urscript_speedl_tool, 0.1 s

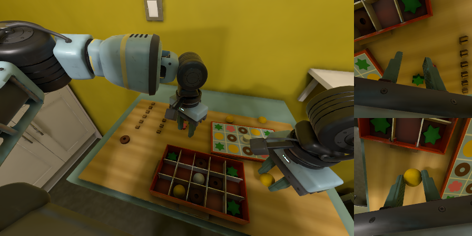R 231 328 124, 0 100 0, -15 0 99, 31. L 31 334 291, -1 100 -1, -70 0 72, 39. Base. Head 15 44. Camera 409, 0 69 72, 100 0 0

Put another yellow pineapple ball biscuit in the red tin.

speedl(in_tool([0.197, 0.011, 0.009, 0.00, -0.02, 0.41]), a=5) # right
rq_move(186) # right
speedl(in_tool([-0.102, 0.148, 0.008, -0.02, -0.02, 0.48]), a=5) # left
rq_move(165) # left
set_base([0.000, 0.000, 0.00])
set_head([0.00, 0.00])
